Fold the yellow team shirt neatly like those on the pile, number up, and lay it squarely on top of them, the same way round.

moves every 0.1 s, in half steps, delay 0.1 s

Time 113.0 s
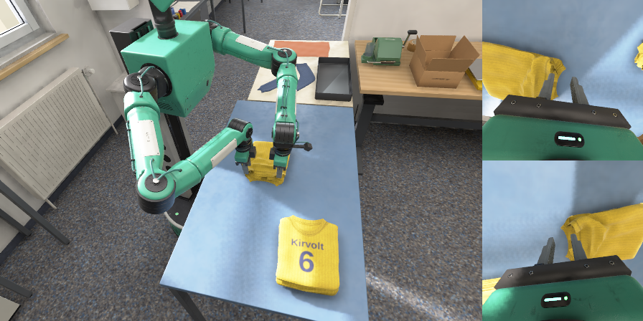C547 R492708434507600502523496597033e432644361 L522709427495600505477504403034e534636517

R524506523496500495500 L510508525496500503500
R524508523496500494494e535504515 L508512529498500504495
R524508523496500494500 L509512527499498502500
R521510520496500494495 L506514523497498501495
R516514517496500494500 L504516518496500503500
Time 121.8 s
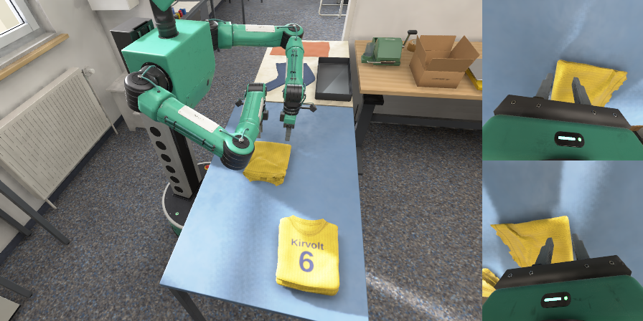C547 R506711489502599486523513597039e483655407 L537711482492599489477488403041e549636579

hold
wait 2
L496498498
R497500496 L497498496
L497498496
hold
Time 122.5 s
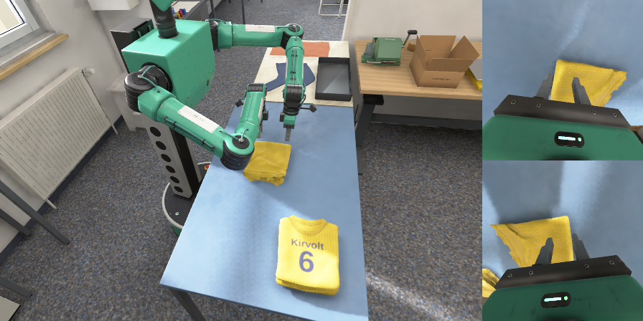C547 R506711489502599486523513597039e483655407 L537711482492599489477488403041e549636578

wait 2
R497498501 L499498502 B500500499
R499498502 L500498504 B500500498
R500498504500498500500 L499498506 B500500496
R500498509 L501498512500498500500 B500500494
R501498512500496500500 L502498514500496500500 B500500492
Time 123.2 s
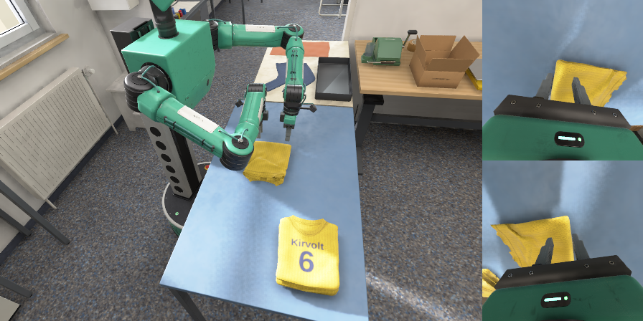C547 R506711489502599486523513597039e483655406 L537711482492599489477488404041e549636578

R502498514500496500500 L503498517500496500500 B500500490
R503498515500496500500 L503498521500496500500 B500500487
R503498517500494500500 L505498525500494500500 B500500486
R503498520500494500500 L507498526500494500500 B500500485
R506498523500494500500 L507498530500494500500e498490526 B500500483
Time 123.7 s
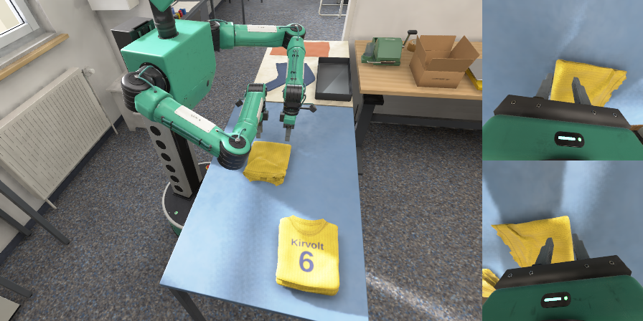C547 R506711489502599486523513596039e480655407 L537711482492599489477487403041e551636578

R505498525501492498500 L506500532500492500500e497492528 B500500481
R505498525501492498500 L508498533500492500500 B500500480
R506500528500492500500 L506498537502492501500 B500500479
R506500528500492500500 L508498538501492498500 B500500478
R505498530500490500500 L510500539501490498500 B500500477
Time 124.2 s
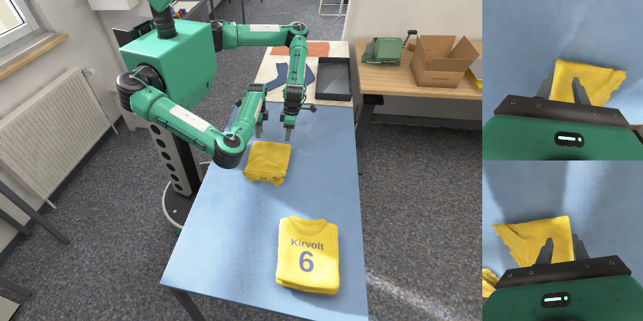C547 R506711489502599486523513596039e476655409 L537711482491599489477487404041e554634577

R505498530500490500500 L509498540500490500500 B500500477
R507498530501490498500 L509498540500492500500 B500500477
R507498530501492498500 L509498540500492500500 B500500477
R506498528500492500500 L509498540502490501500 B500500477
R505498530500490500500 L509498540502490501500 B500500476
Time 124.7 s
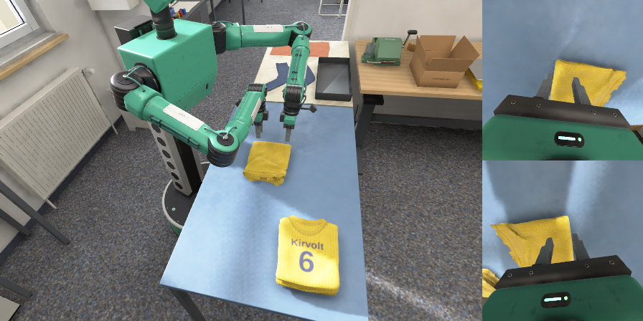C547 R506711489502599486523513596039e471654410 L537711481492599489477487404041e558634576

R507498530500490500500 L509498540500492500500 B500500477
R505498530500492500500 L508498538500492500500 B500499478
R506498528500492500500 L506498537500492500500e493492535 B500499479
R505498525501492498500 L508498533501492498500 B500500480
R504498522501492498500 L507498530501492498500 B500500481
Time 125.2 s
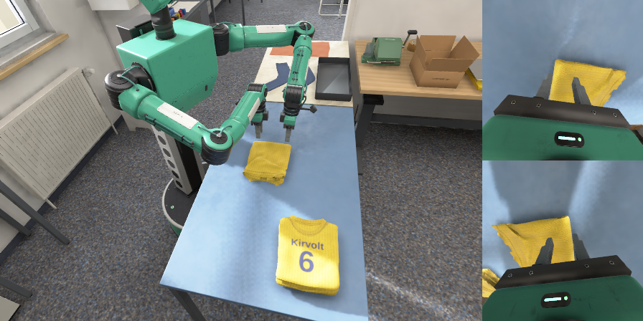C547 R506711488502599486523513596039e465654412 L536711481492599489476488404041e561632574

R506498523500494500500 L506498532500492500500 B500500482
R504498522500494500500 L505498530500494500500 B500500483
R503498520500494500500 L505498525500496500500 B500500485
R503498517501496498500 L503498520500496500500 B500500487
R502498514501496498500 L503498517500496500500 B500500489
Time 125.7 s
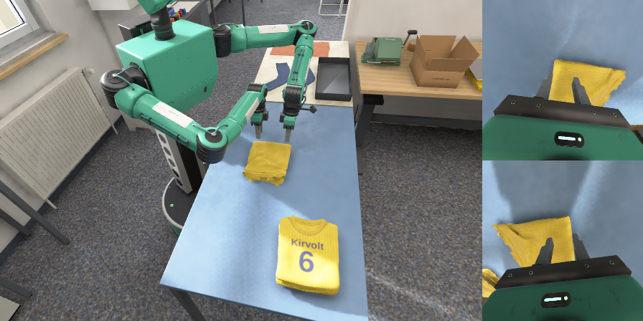C547 R506711488502599486524513596039e461653414 L536711481492599489476488404041e563631573

R501498512500496500500e503508511 L503498517500496500500 B500500491
R500498509 L502498514 B500500493
R499498506500498500500 L500498509500498500500 B500500495
R499498502
hold
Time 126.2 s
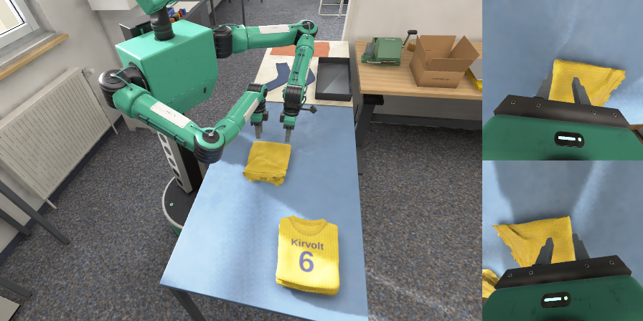C547 R505711488502599486524513596039e460654414 L536711480491599489476487404041e563631573

hold
R495502502 L498502504
R494508504 L497508505
R494512504 L497512505
R491516504501500498500 L499516506
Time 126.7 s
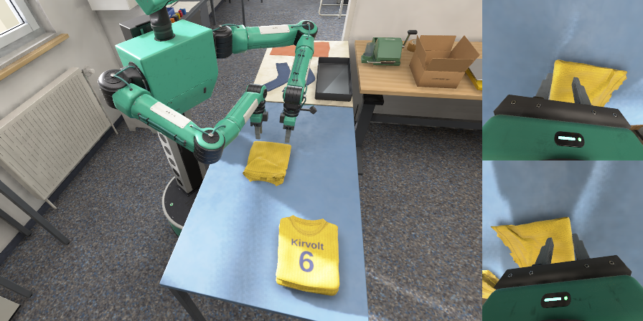C547 R505712488502599486524513596039e459654415 L536713481491599489476487404041e563632573

R492520503 L499520506
R495522502 L498522504501500498500
R497524501 L497524501
R497526501 L497524501
R497526501 L498524499
